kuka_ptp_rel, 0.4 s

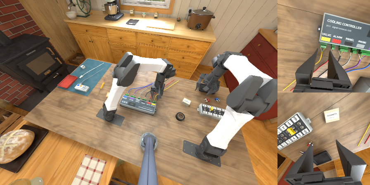R joints 5 29 70 81 89 20, 416 -250 111, 0 2 -100, 26 97 2, 72. L joints 41 29 83 75 83 44, 279 41 63, -18 0 -98, -5 100 1, 35. Camera -92 26 635, 54 21 -81, 35 -93 0

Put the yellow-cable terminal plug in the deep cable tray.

R: PTP_REL {A1 -4.95, A2 -2.50, A3 2.95, A4 2.17, A5 1.61, A6 -3.26}
